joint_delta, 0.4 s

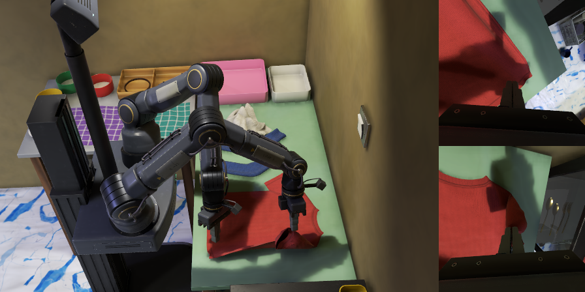R joints -23 57 -24 77 -20 54 12, 570 -188 107, 3 -28 -96, 16 -95 28, 2. L joints -35 65 15 102 -45 23 47, 316 -172 43, -2 -28 -96, -62 -75 23, 0. Torso joints 536. Base. Camera 391 -1149 1368, -3 73 -68, 100 -2 -6

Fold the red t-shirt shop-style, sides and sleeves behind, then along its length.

R492506498493500513508503 L504496499507499491500505 B500500500
